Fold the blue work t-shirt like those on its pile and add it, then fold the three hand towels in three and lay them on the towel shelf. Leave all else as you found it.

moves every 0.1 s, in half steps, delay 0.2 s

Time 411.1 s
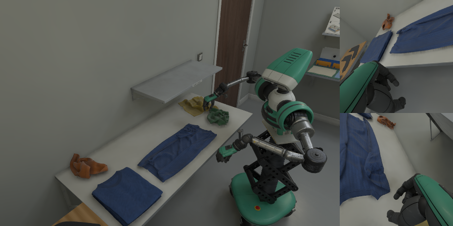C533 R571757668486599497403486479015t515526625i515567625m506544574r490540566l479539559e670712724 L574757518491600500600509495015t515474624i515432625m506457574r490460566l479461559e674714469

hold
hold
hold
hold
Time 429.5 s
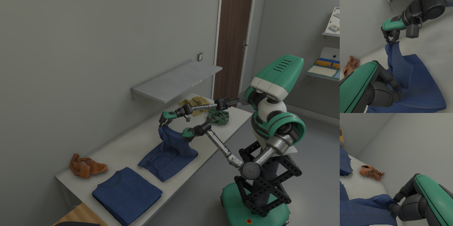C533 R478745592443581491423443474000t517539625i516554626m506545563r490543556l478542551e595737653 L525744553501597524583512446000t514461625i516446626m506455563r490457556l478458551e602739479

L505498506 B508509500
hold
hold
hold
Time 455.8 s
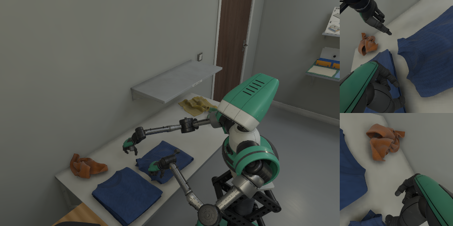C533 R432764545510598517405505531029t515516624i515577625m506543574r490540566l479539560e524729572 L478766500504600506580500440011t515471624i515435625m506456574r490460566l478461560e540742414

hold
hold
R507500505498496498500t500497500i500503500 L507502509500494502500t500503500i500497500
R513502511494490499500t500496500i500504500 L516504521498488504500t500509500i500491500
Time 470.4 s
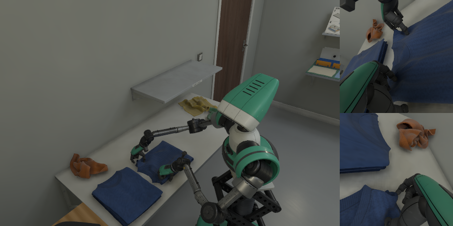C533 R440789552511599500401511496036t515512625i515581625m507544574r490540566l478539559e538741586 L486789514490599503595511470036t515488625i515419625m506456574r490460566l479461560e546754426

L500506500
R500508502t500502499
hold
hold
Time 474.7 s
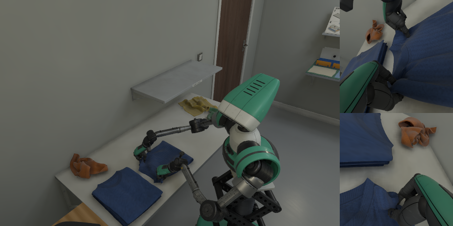C533 R445789552511599500401511496000t515531624i517547624m507545563r490542556l478542551e541742589 L482790516489599504595512470000t515462624i516442625m507455566r490460558l479460553e545753428

R500488502 L498484500
R500480502t503530488 L500480500r500498499
R500476500 L500476500
R500476500 L500476500
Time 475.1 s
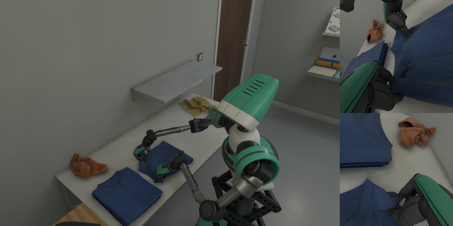C533 R445788552511599500401511496000t515531624i517547624m507545563r490543556l478542551e541742590 L481788516490599504595511470000t516462624i516442625m507455563r490459557l478459551e545753428

R500478498t503530488 L500478500
R500480500 L500480500
R500482500 L500480500
R500484500 L500484500e492490497
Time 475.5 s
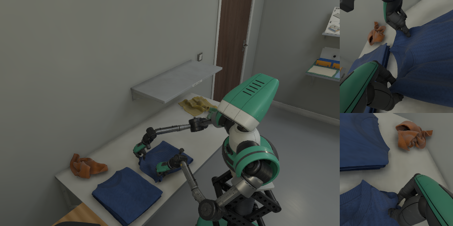C533 R445783552511599500401511496000t515531624i517547624m507545563r490543556l478542551e541741590 L481783516490599503595511470000t516461624i516442625m507455563r490457556l478458551e544752429

R500488498 L500488500
hold
R500498500
hold
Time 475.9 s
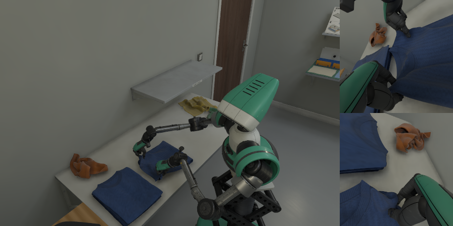C533 R445780552511599500401511496000t515531624i517547624m507545563r490543556l478542551e540740590 L481780516490599503595511470000t516461624i516442625m507455563r490457556l478458551e542750428

hold
hold
hold
hold
hold
hold
hold
hold
hold
hold
hold
hold
hold
hold
hold
hold
Ri506473484
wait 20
R502490502498500502500 L502490502498500502500
R504480504496500504500 L504480504494500505500
R507470507493500507500e512492525 L507470507491500507500
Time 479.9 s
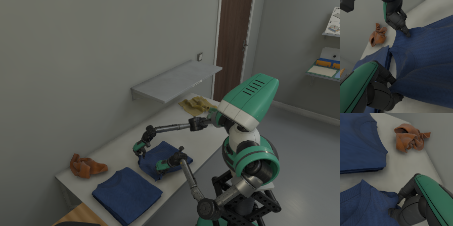C533 R445780552511599500401511496000t515532624i517547624m507545563r490543556l478542551e540740591 L481780516490599503595511470000t516461624i516442625m507455563r490457556l478458551e542750429

R509464509491500509500 L507464509491500507500
R509460509489500509500 L507460511489500509500
R507458509489500509500 L507458509489500509500
R507460509489500509500 L509460509489500509500
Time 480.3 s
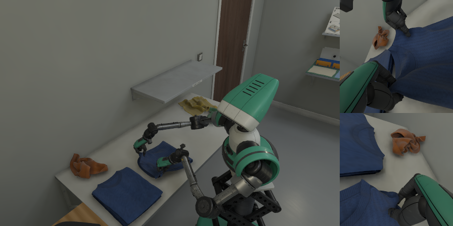C533 R446775553506600496400506496000t515532624i517548624m507545563r490543556l478542551e542739595 L482775517486599498594513469000t516461624i516442625m507455563r490457556l478458551e540749431

R507462507489500509500 L507462507489500509500
R507468507491500507500 L507468507491500507500
R505474506492500505500 L505474506492500505500
R502486504 L504486504
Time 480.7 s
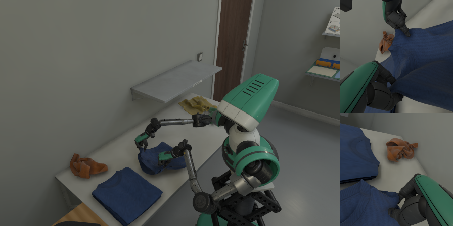C533 R447766555499599488400499496000t515532624i517548624m507545563r490543556l478542551e546738599 L483766518479597490593517468000t516461624i516442625m507455563r490457556l478458551e537746435

L502494502
hold
hold
hold
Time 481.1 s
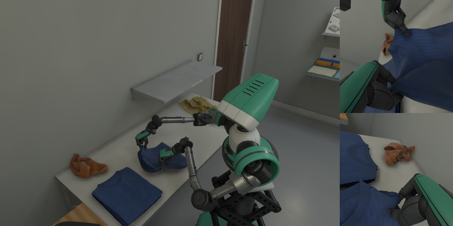C533 R448763555497599484400497496000t515532624i517548624m507545563r490543556l478542551e548737601 L484763519477596487593518467000t516461624i516442625m507455563r490457556l478458551e535745437

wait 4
R502498500
R502492500500500502500e502496500 L500492500500500502500e506498499
R500478500e503488494 L500480500e519498508
R500462500e503474488 L502462502e529490513
R502450500e503464486 L502452500e532480517
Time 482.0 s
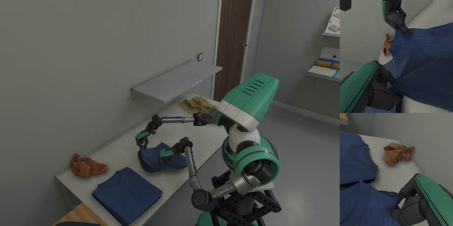C533 R448762555497599485400496496000t515532624i517548624m507545563r490543556l478542551e548737601 L484762519476596487593518468000t516461624i516442625m507455563r490457556l478458551e536745437

R502442500e503460486 L502442500e530474519
R502446500e503460488 L502446500e528472518
R500456500e503460490 L500454500e523468512
R500462500e505462490 L500462500e521468508
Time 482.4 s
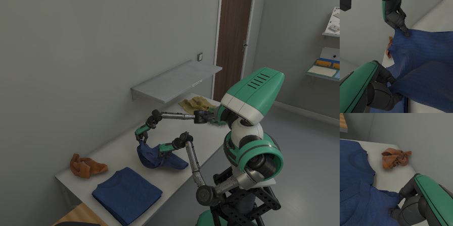C533 R448751555496599484400496496000t515532624i517548624m507545563r490543556l478542551e548730598 L484751519476596487593518468000t516461624i516442625m507455563r490457556l478458551e541741440

R500462500e503462490 L500462500e521468508
R500458500e503460490 L500458500e521468510
R500458500e503460490 L500458500e521466510
R502458500e503460490 L500458500e521468512
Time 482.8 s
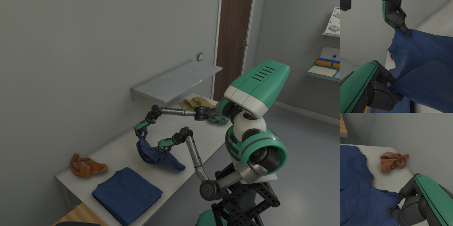C533 R448742556497599484400496496000t515532624i517548624m507545563r490543556l478542551e549722596 L484743519477596487593518468000t516461624i516442625m507455563r490457556l478458551e546734443

R502462500e503462490 L502462500e523470514
R500470500e505466488 L500468500e527474514
R500484498e503478488 L500482500e527484514
Re501492492 Le519498510
